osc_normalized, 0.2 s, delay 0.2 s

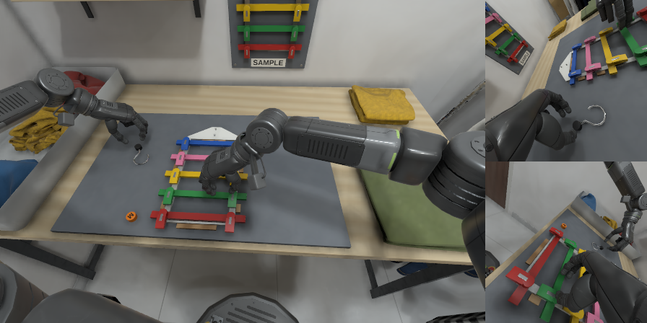R 368 177 56, 0 0 -100, -24 97 0, 32, tips 16 23 124, 24 70 126, 6 71 126, -10 40 66, -21 39 60. L 459 510 62, 0 0 -100, -68 73 0, 33, tips 15 -23 125, 24 -71 125, 6 -71 125, -10 -40 66, -21 -39 60. Base. Head 18 47. Camera 106 27 532, 59 21 -78, 30 -95 -2

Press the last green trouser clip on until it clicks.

[0.002, -0.002, -0.004, -0.002, -0.006, -0.002, 0.32, 0.000, 0.000, 0.000, 0.000, 0.000, 0.000, 0.000, 0.000, 0.000, 0.000, 0.000, 0.000, 0.000, 0.000, 0.000, 0.000, 0.000, 0.000, 0.000, 0.000, 0.000, 0.32, 0.000, 0.000, 0.000, 0.000, 0.000, 0.000, 0.000, 0.000, 0.000, 0.000, 0.000, 0.000, 0.000, 0.000, 0.000, 0.000, 0.000, 0.000, 0.000, 0.000]
